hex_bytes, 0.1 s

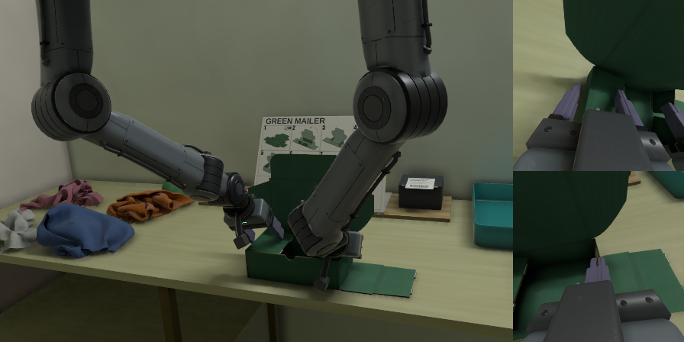R 170 470 996, 33 54 77, 92 0 -39, 2. L -13 449 1070, 37 75 55, 91 -18 -37, 66. Base. Camera 525, -2 26 97, 100 8 0

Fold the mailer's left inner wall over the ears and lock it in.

800800800800800800FFB7D67D484987B7FC8674C7800800800
